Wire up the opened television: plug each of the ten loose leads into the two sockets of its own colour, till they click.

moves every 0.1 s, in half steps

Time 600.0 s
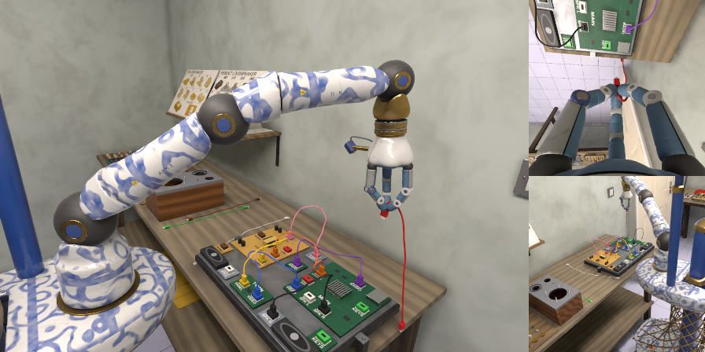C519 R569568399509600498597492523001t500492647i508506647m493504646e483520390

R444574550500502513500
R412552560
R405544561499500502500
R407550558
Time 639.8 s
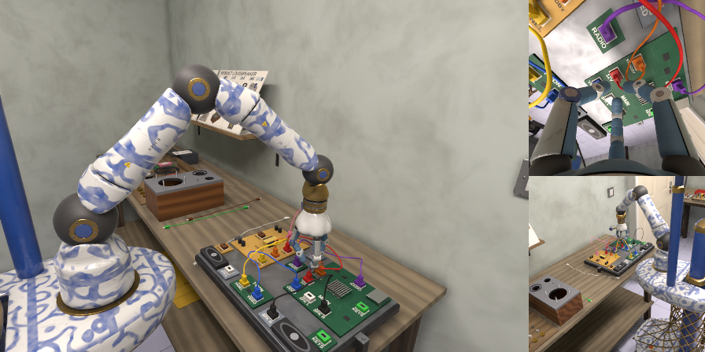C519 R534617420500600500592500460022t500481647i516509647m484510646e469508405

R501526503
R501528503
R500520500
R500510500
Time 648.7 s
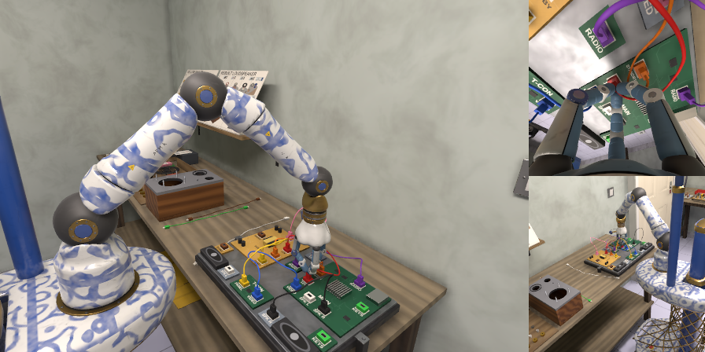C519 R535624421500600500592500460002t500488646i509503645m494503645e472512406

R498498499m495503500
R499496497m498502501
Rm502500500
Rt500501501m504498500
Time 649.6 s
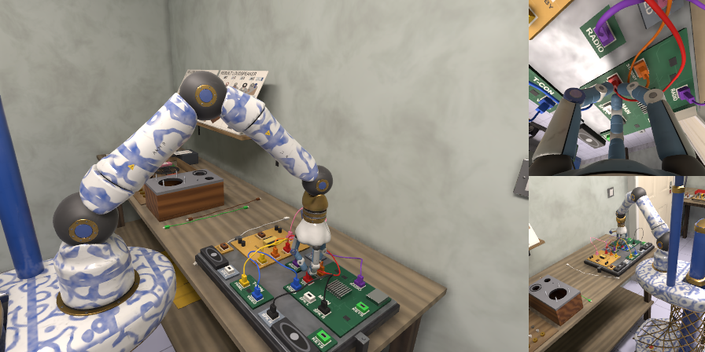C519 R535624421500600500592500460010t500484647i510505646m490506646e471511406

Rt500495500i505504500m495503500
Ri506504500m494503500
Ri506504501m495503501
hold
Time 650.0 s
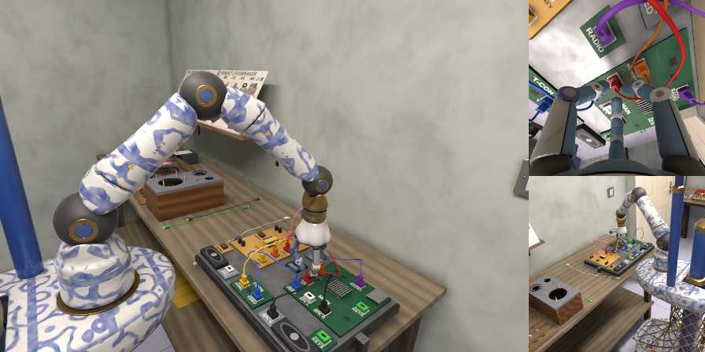C519 R535624421500600500592500460022t500479647i516509646m484509646e471511406

hold
Rm499501500
Ri501500500
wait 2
R500482500
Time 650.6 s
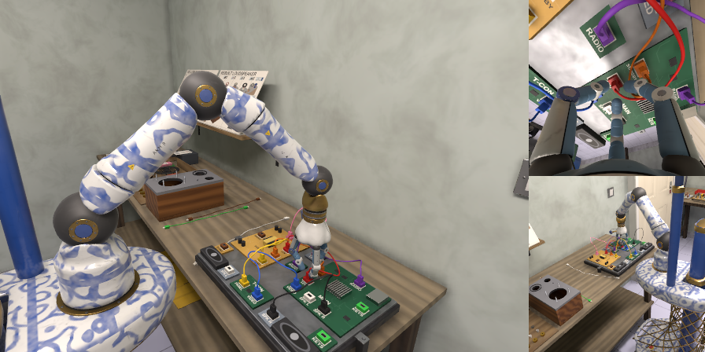C519 R535623421500600500592500460025t500479647i518510646m482510647e471511406

R500460500
R498444499
R498432499
R500416500
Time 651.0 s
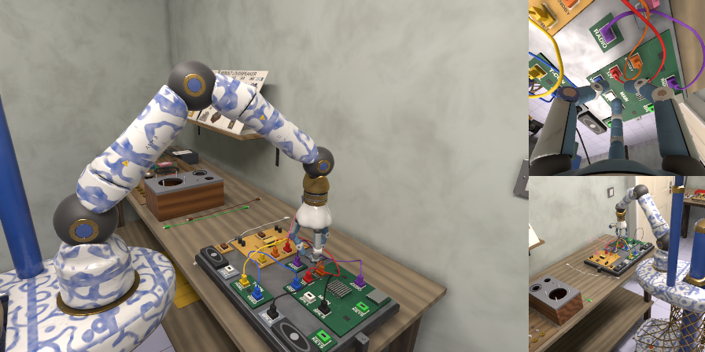C519 R534610421500600501592500460025t500479647i518510646m482510647e467506405

R495406502500498500500
R472412519498492499500
R446428542498482499500
R425460560498468499500
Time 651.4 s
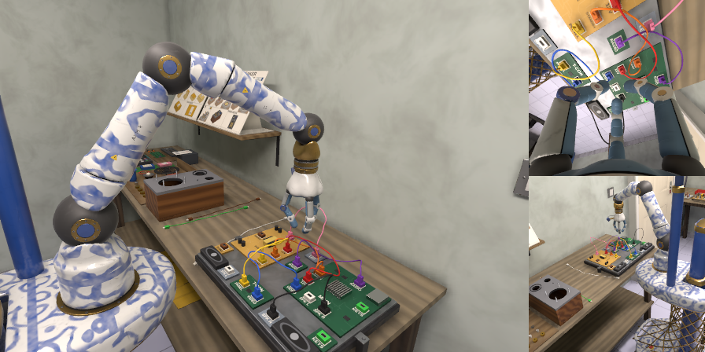C519 R528593425501600500594499467026t500479647i518510646m482510647e456499403

R413486570496456499500
R408498577496448499500
R406500577496446499500
R405502574494446498500
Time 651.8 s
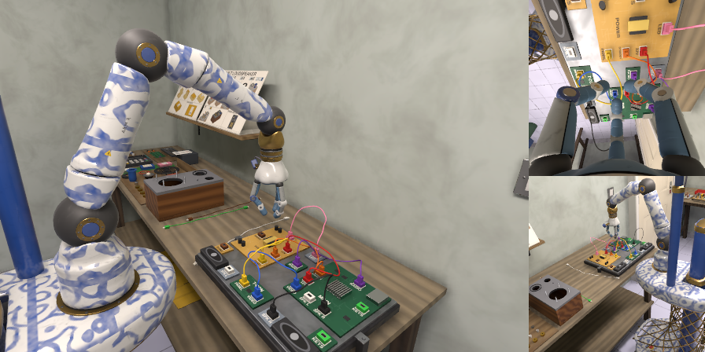C519 R506592443504600498599496509026t500479647i518510646m482511647e444493404

R405502574494444498500
R407500575496444501500
R407500575496446501500
R407502575494446500500
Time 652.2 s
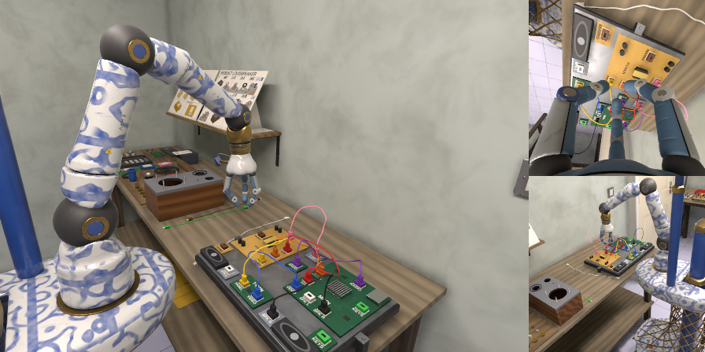C519 R485592459507600496587496550026t500479647i518510646m482511647e436491405

R407508575494446500500
R412528572494446500500
R422550563494450500500
R440578548496460501500
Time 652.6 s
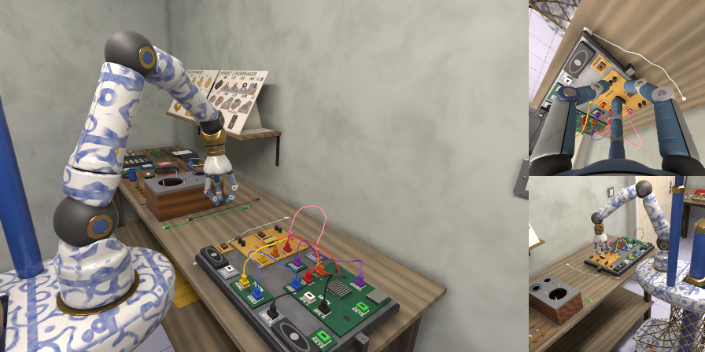C519 R467600474510599494561499579026t500479647i518510646m482511647e434493413

R461596531497470501500
R481598517499484502500
R494592506502494501500
R500578500
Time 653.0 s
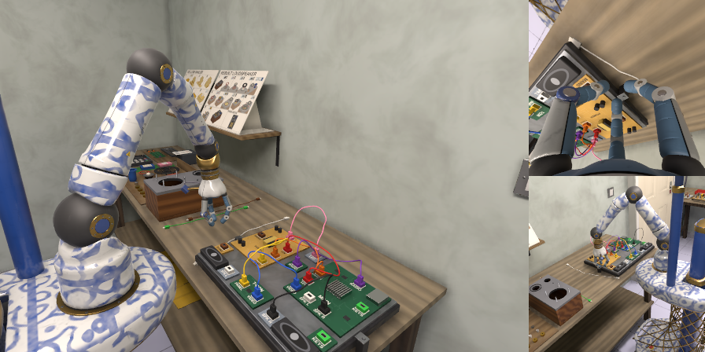C519 R463621477510599494552500586026t500479647i518510646m482511647e439500425

R503564499
R501548498
R500534500
R500518500
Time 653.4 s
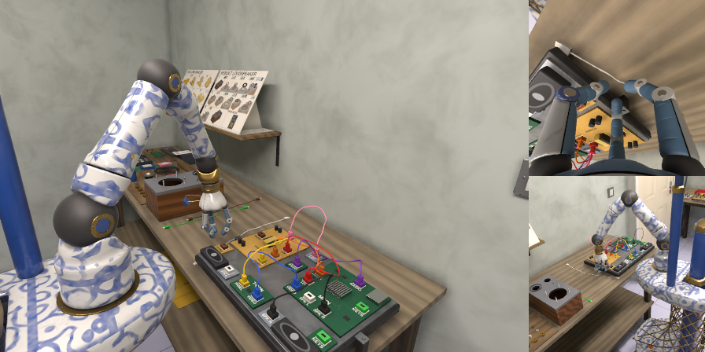C519 R463631477510599494552500586026t500479647i518510646m482511647e441505431

R501506498
hold
hold
Rt500508501i494497501m506496501
Rt500507502m506497501
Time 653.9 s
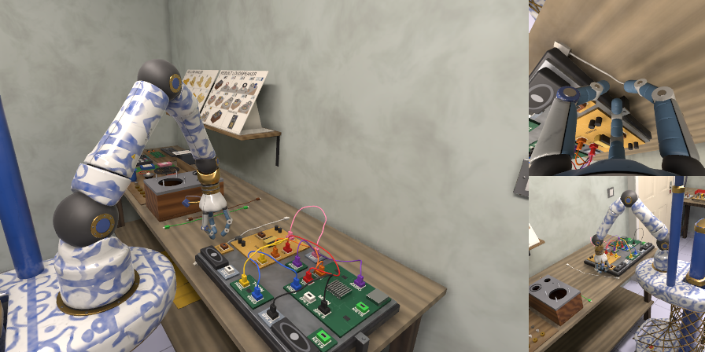C519 R463631477510599494552500586025t500479647i518510646m482510647e441505431

Rt500508501m506497501
Rt500508499i492496499m508495498
Ri492495498m508495497
hold
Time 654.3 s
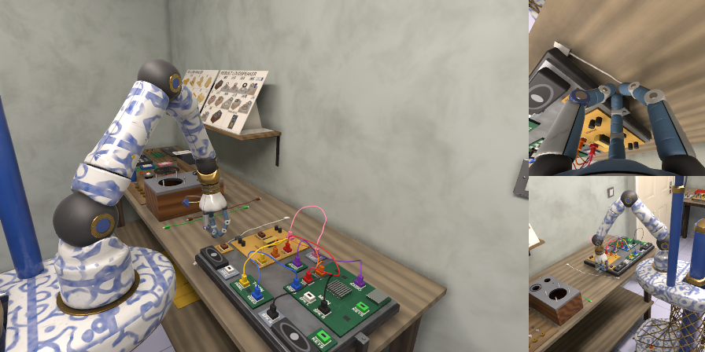C519 R463631477510599494552500586003t500491647i509505647m491505647e441505431

hold
Ri498499499
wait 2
R505512498499506497500
R509526493497512497500
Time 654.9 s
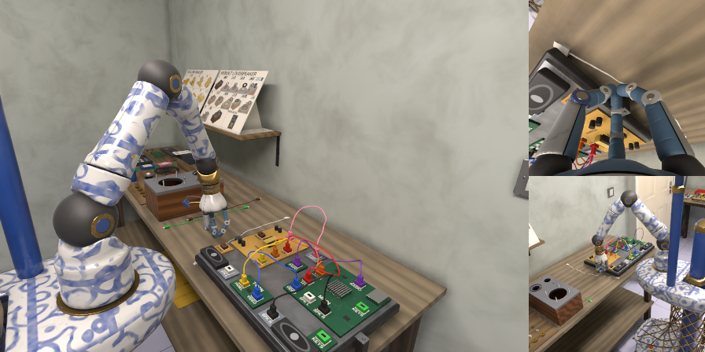C519 R463632476511599494554500584001t500491647i507504646m493504646e441506432

R509534493495516496500
R509534493496516494500
R506530496498510495500
R503526499
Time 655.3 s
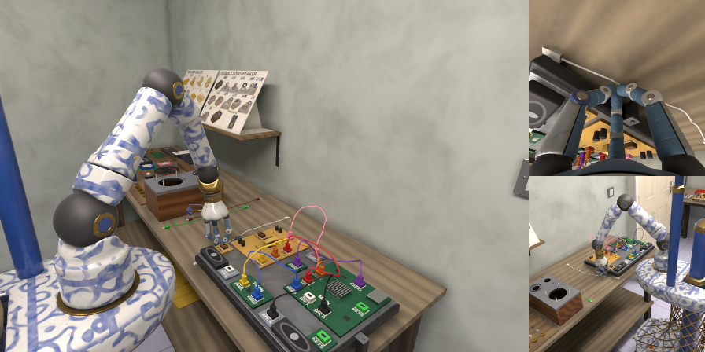C519 R465639475513599490562500579001t500491647i507504646m493504646e441510438

R500520500
R500514500
R496508505
R491502512
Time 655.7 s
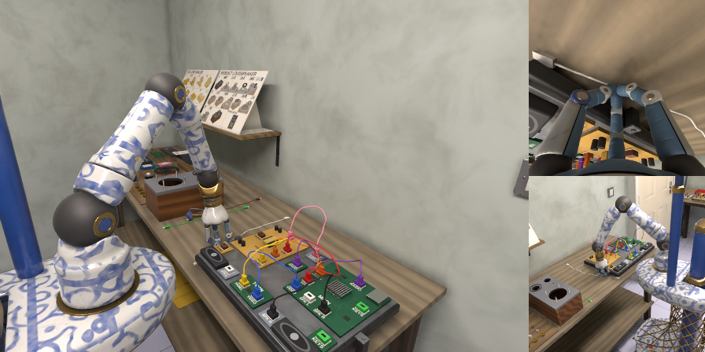C519 R465642475513599489562500578001t500491647i507504646m493504646e441512440

R487502519
R484502522502502501500
R482502527503508503500
R480502531507516505500
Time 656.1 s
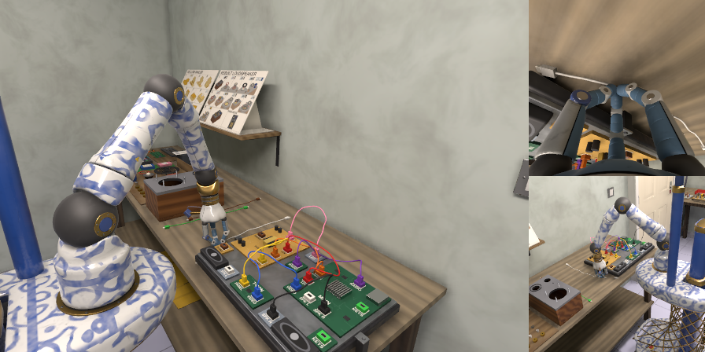C519 R462643480512599490564500577000t500492647i507504646m493504646e440514442

R479500535509520505500
R476500538511522506500
R479502539510524508500
R483502541510526508500
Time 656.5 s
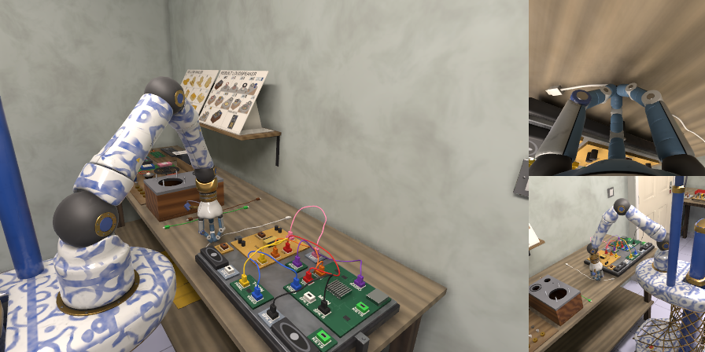C519 R457643488507600495576498565000t500492647i507504646m493504646e440515443

R494500540508526507500
R501500539508522507500
R509502533506518506500
R511500529505512504500
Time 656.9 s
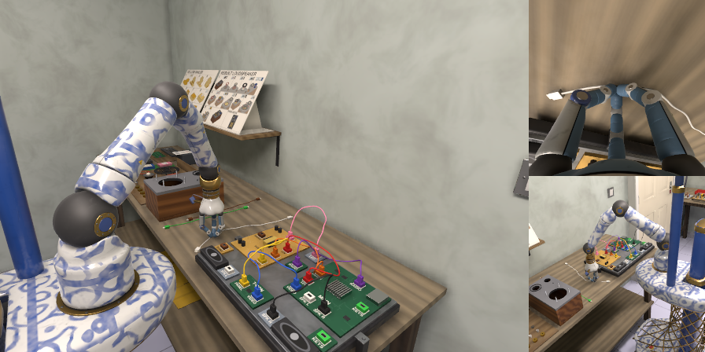C519 R457643496501600499586500551001t500491647i507504646m493504646e442518445

R511500523503508503500
R509498516
R505484508
R498470499
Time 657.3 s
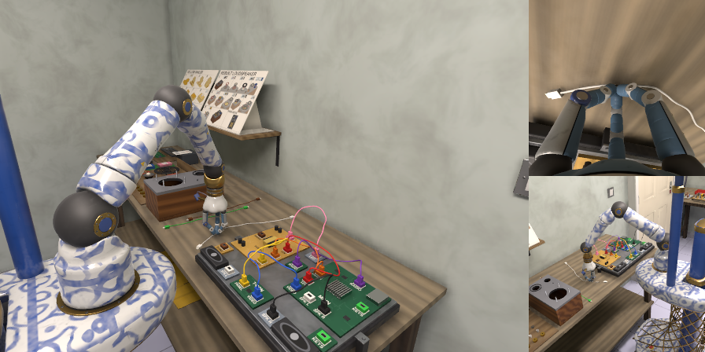C519 R458641500500600500588500548001t500491647i507504646m493504646e443519445

R486462484
R476460472
R472466466
R472476466
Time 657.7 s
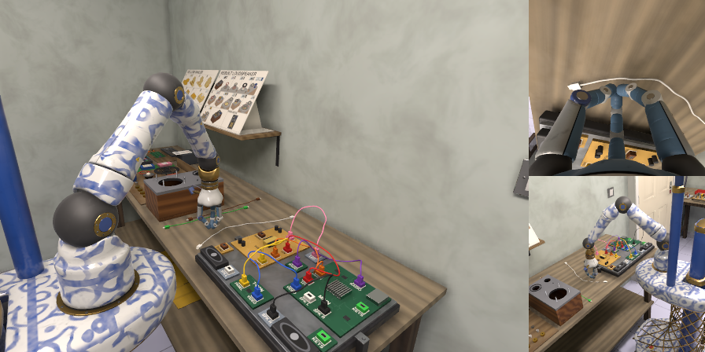C519 R454633495500600501588500548001t500491647i507504646m493504646e440512439

R476482472
R482486479
R491492488
R497498497
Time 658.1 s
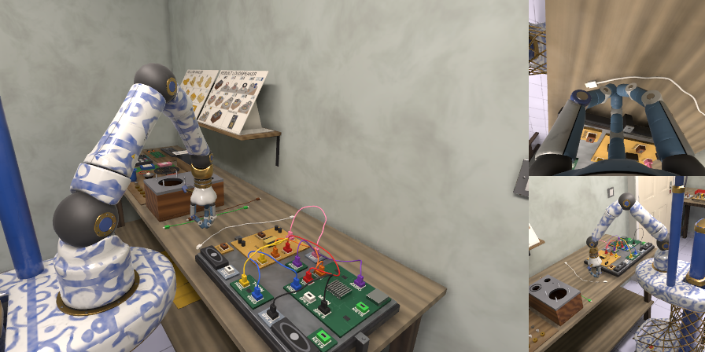C519 R450630490500600500588500548001t500491647i507504646m493504646e437507436

hold
hold
Rt500493499i506503500m494504500
hold
Rt500493499i506503500
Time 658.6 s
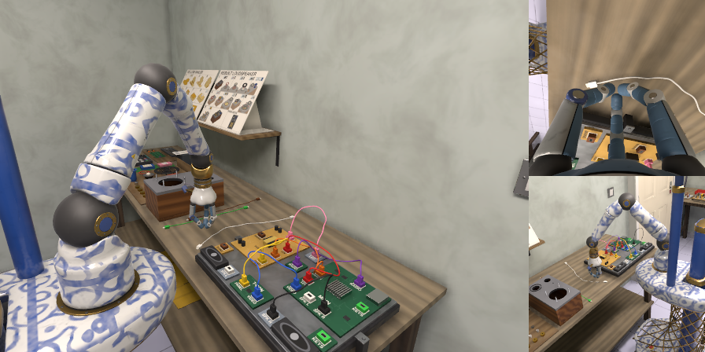C519 R450630490500600500588500548008t500487646i510506646m490506646e437507436

Rt500492499i506504499m494503499
Rt500490499i506504499m494503499
Rt500489500i506504500m493504500
Rt500487501i508505501m492505501
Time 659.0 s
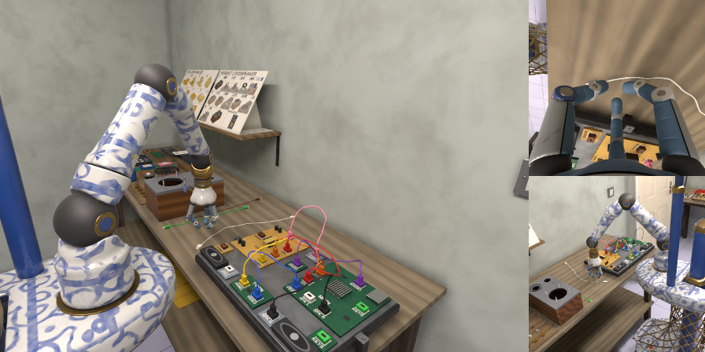C519 R450630490500600500588500548026t500476645i517510645m483510645e437507436

Rt500485501i509505501m491505501
Ri509505501m491505501
hold
hold
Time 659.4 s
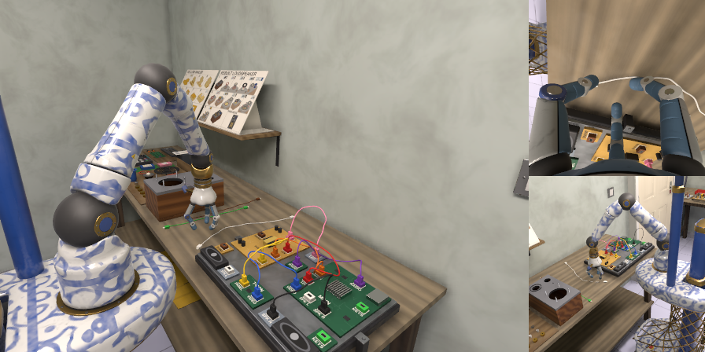C519 R450630490500600500588500548050t500461646i526515646m473515646e437507436

hold
R499504491500482500500e513498494
R498508482500462500500
R499510478500446500500
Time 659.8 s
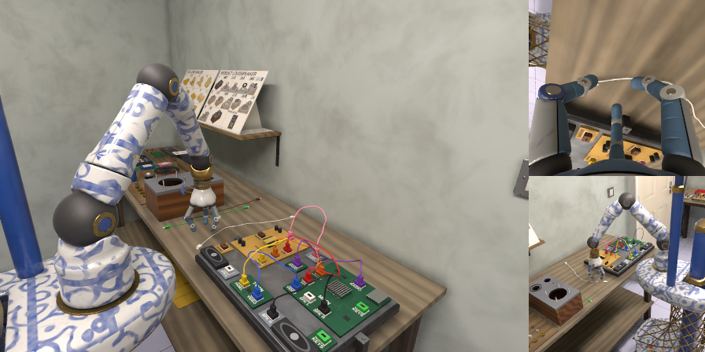C519 R450631488500600500580500560052t500461646i527516647m472516646e439507435

R499510478500436500500
R497510478500432500500
R499510478500434500500
R499510480500444500500
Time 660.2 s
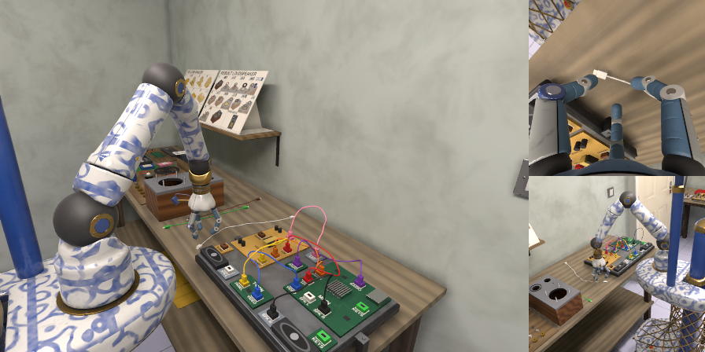C519 R450633484500600500547500588052t500461646i527516647m472516646e444507432

R499508480500458500500
R500504487500478500500
hold
hold
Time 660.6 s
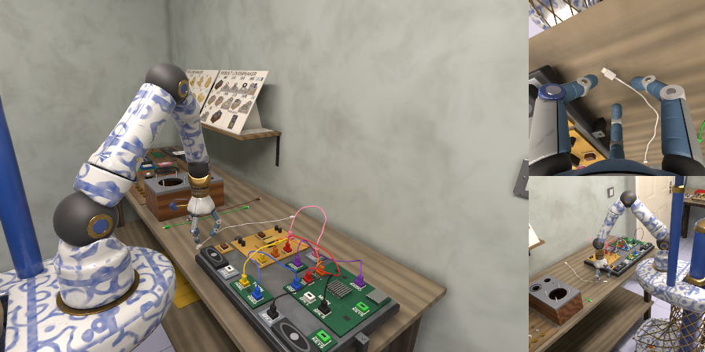C519 R449635480499600500523500597052t500461646i527516647m472516646e446507431

hold
Ri499500500m501500500
hold
hold
hold
Ri499499500
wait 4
R497510503498506499500i495497501m505497501
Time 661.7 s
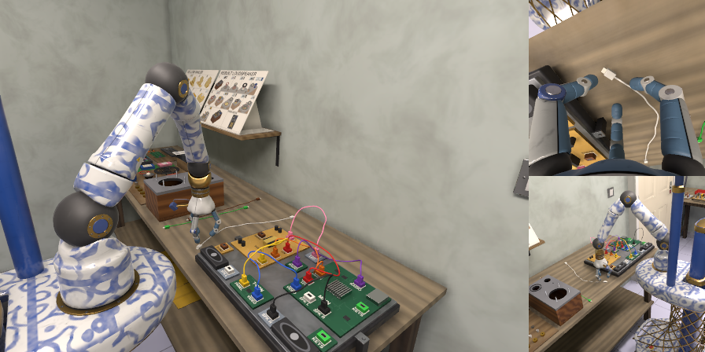C519 R449635480499600500523500597051t500461646i526515646m473516646e446507431

R495520507498510499500
R495526507498512499500i495497501m505497501
R499526504497510501500i495497501m505497501
R499522504499506502500i495497501m505497501
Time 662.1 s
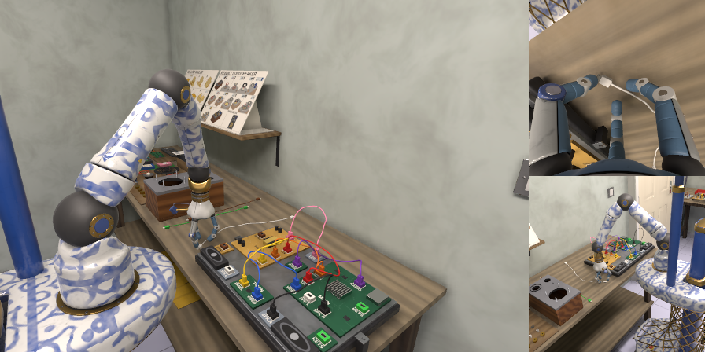C519 R449641482499600498531502595041t500461646i520512648m479512648e445510436

R499520502i495497501m505497501
R500514500i493496499m506496500
R500508500i492495498m507496499
Ri492495498m507496499
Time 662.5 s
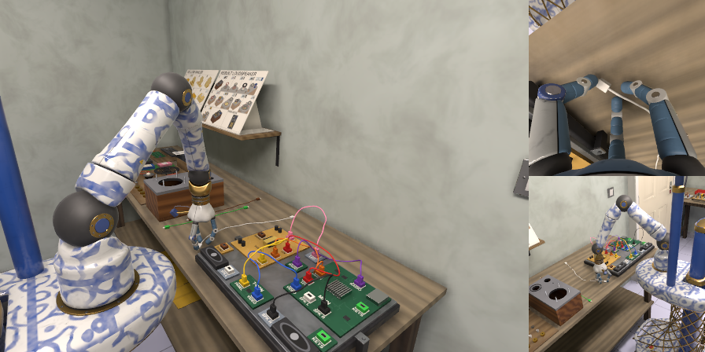C519 R449643482499600499532502595031t500461646i512507648m485508648e446512437

Rt500500501i492495498m506496500
Ri494496498m506497500
Ri496498498m506497499
Rt500501500i498499499m507496498
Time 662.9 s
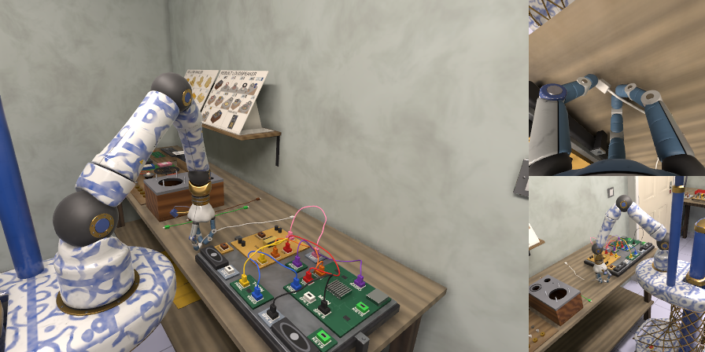C519 R449643482499600498532502595021t500461647i506503645m492505647e446512438

R499502497497500501500t500501499
R498498499485500505500t500501498m505497498
R497494501471500509500m505498498
R496488499466498511500t500499500i499501500
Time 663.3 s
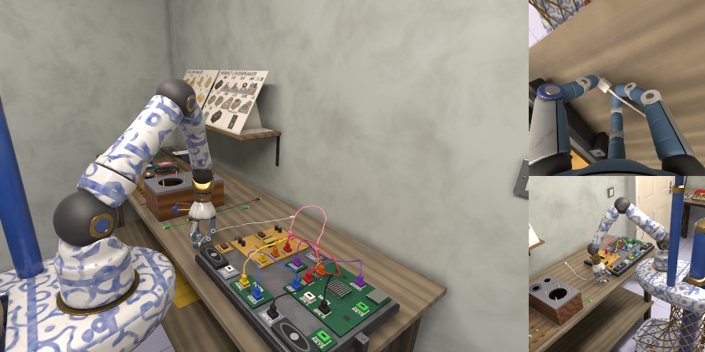C519 R448642482495599484531517594018t500462645i507502646m494503647e448516440

R492484497465498513500
R491484495464500512500
R491486495464498512500
R489490496465498513500
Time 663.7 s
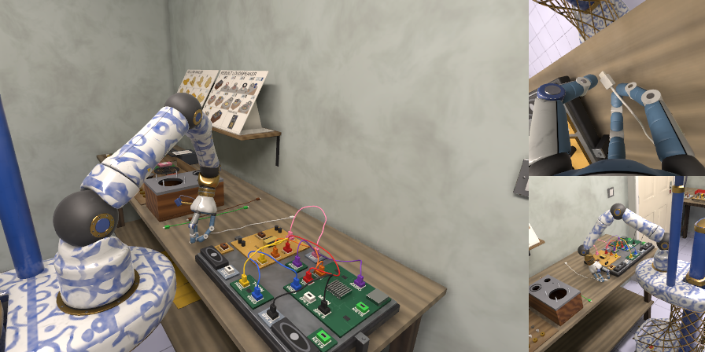C519 R446638480486590458527544586019t500460646i508503646m495503647e450524446

R488492493466498511500
R488494493464500510500m503499499
R489496494464500510500
R491498495464498510500
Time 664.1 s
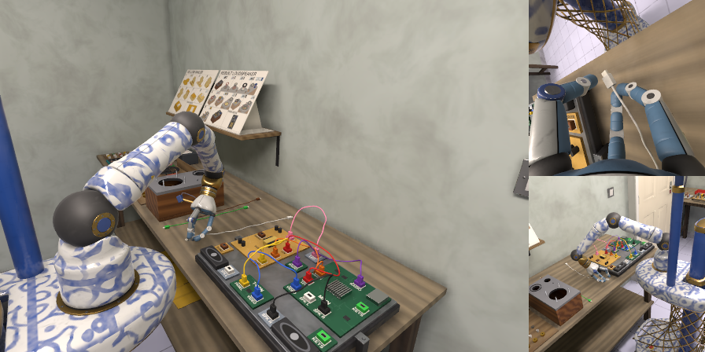C519 R443637478480574436522567571019t500460646i508503647m495502647e450537454

R491500495464498510500
R493500495466498511500
R495500496469498510500
R495502496474500508500
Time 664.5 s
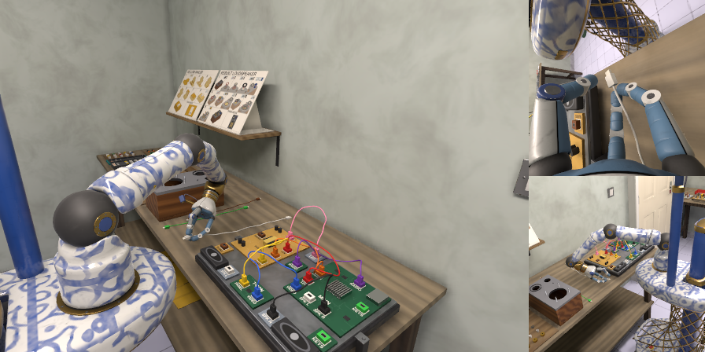C519 R442636477476555420516584553019t500460646i508504647m496502647e448553460

R496502499479500505500
R498502499488498504500
hold
hold
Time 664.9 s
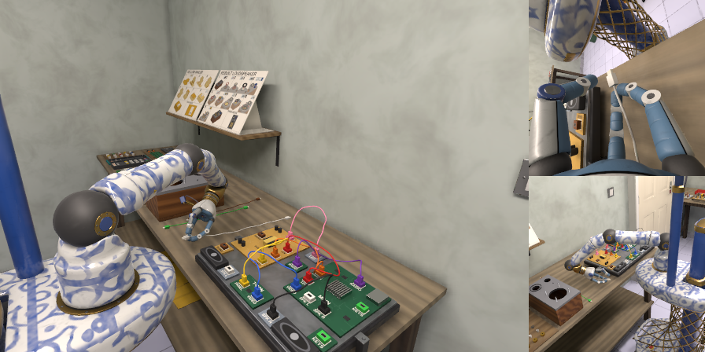C519 R441636477475548416513588546019t500460646i508504647m496502647e447561462

hold
hold
R489500490495512502500
R475500480489524507500
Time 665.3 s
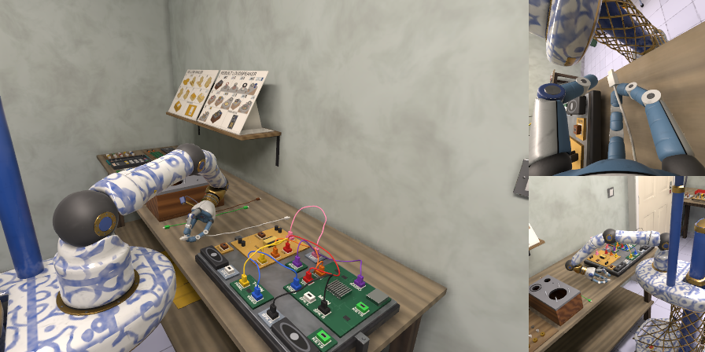C519 R439636475470546416515589543019t500460646i508504647m495502647e448561462

R469500474484534509500
R467502473479542511500
R470502476481536510500
R477500481487524508500
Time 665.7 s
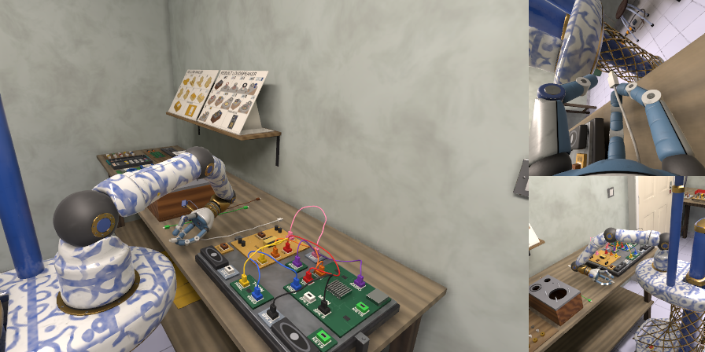C519 R432636470446532422518595526019t500460646i508504647m495502647e454562459

R487498489
R495500496497504501500
hold
hold
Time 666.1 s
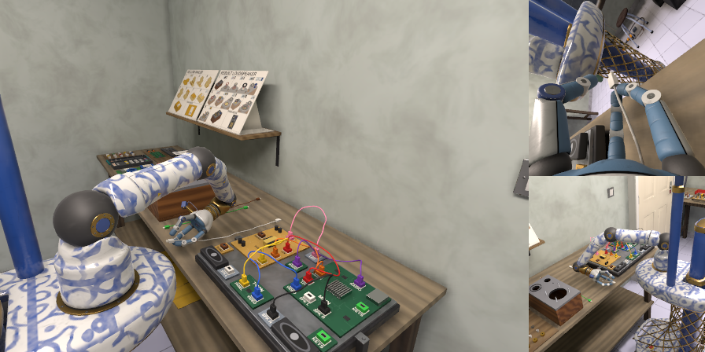C519 R431636469443529423518596523019t500460646i508504647m495502647e456562458

R503496497525500520500
R503494497548500539500
R504492495553502536500e554460458
R503494497543508522500
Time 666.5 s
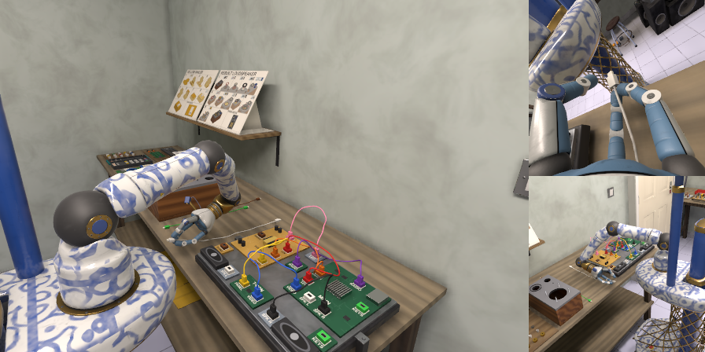C519 R431635469434538435497585552019t500460646i508504647m495502647e463556452

R503496499515526493500
R500500500484544469500
R500504500461544460500
R500504500455534465500
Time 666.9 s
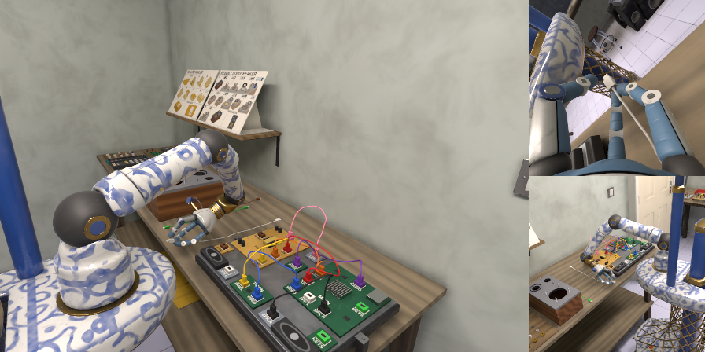C519 R431636469427545448529589536019t500460646i508504647m495502647e466547447

R499504502471520479500
R500500500490506492500
R500500500
hold
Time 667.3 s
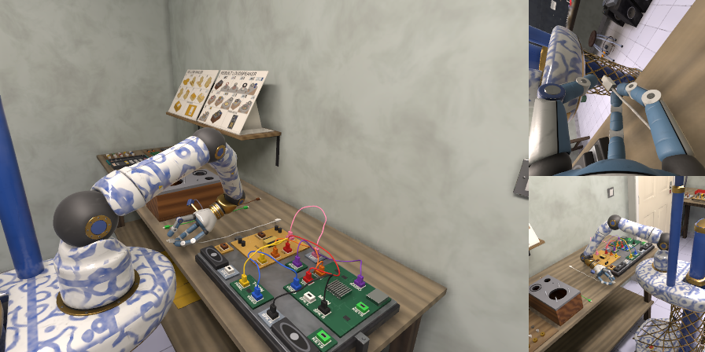C519 R431636469428545448537589526019t500460646i508504647m495502647e465547448

hold
hold
hold
Ri499500500m504499498
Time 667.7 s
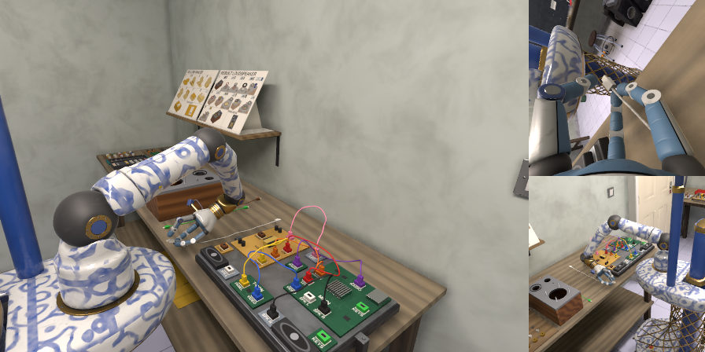C519 R431636469428545448537589527019t500460646i508504647m495502647e465547448

Rt500507502i497499498m501500498
Rt500505503m500501498
Rt500506503i497499498m499501499
Rt500506502
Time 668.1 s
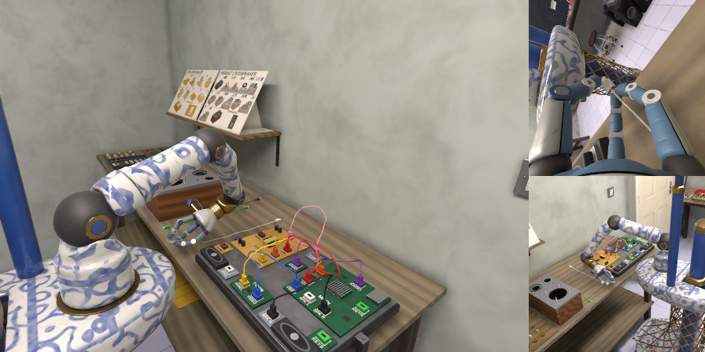C519 R431636469428545448537589527016t500466649i507504646m494502646e465547448

Rt500508502
Rt500510500
Rt500512499
Rt500513498
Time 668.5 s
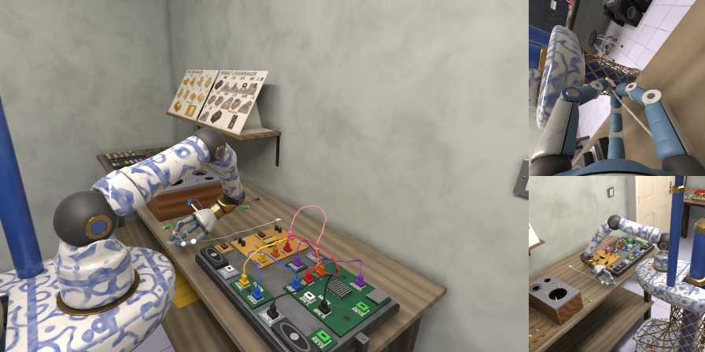C519 R431636469428545448537589527008t500479650i507504646m493503646e465547448

Rt500513497
Rt500513496
Rt500514495
Rt500514495m502499499
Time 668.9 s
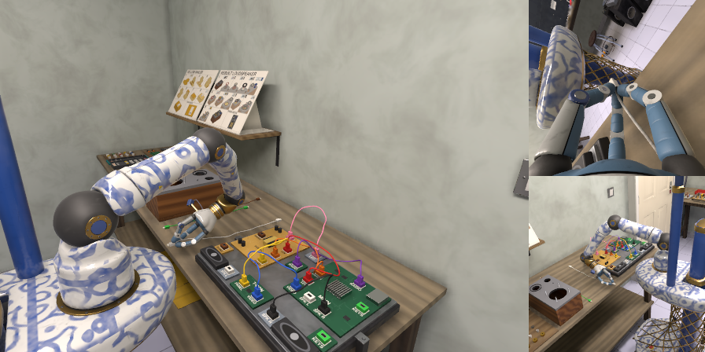C519 R431636469428545448537589527003t500490647i508506646m493505647e465547448

Rt500514494i497497498m504497497
Rt500515493i495494497m505494496
Ri494491496m506490494
Rt500512493i494490496m507486493
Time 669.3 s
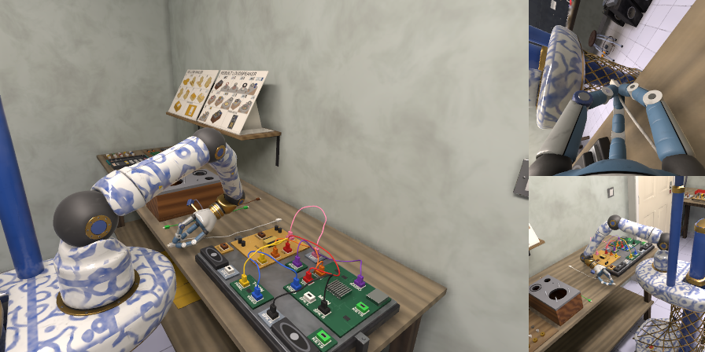C519 R431636469428545448537589527001t500494647i508506647m493508647e465547448

Rt500509494i494488495
hold
hold
Rt500498500i493502497m502494498
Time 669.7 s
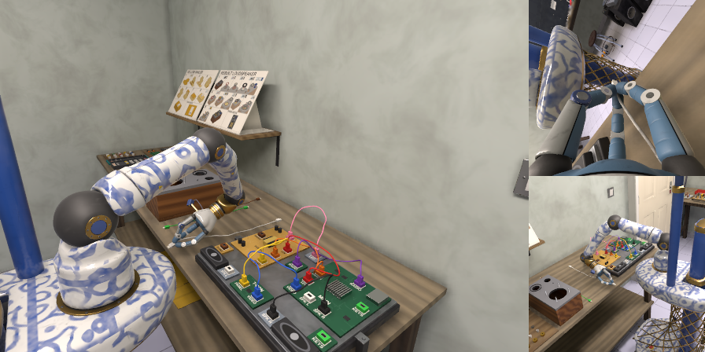C519 R431636469428545448537589527001t500493646i509501647m493506646e465547448

R501488498t500498501i490504496m503492497
R504470499i489504495m505490495
R508454501501500498500i487503494m507491494
R513442500502500494500t500503499i489500494m509493493
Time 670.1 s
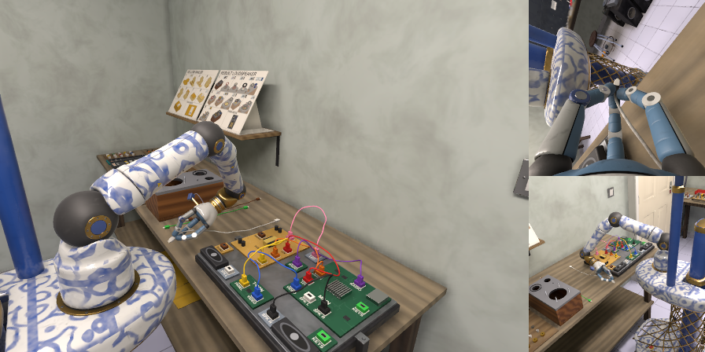C519 R432629469428547448538589527001t500489648i501507644m492499645e464542447

R520430497506500489500t500506498i498497499m508498496
R531420496511500483500i504495501m504503499
R542412496515500476500t500504498i505495502m502505501
R553404494520502467500t500503498i504495501
